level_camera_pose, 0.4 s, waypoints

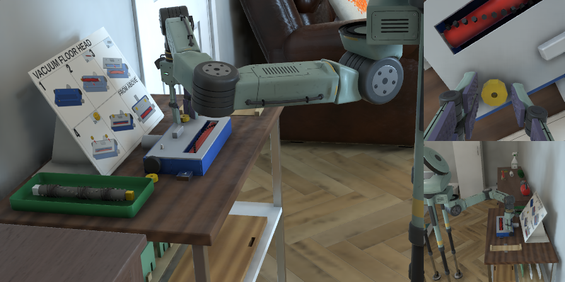R -123 628 1719, 0 100 0, -73 0 -69, 36. Base. Camera 696, -3 38 92, 100 8 0
R469657680500600500427500431036 B500500500

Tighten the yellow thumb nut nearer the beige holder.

R469657680500600500490500401036
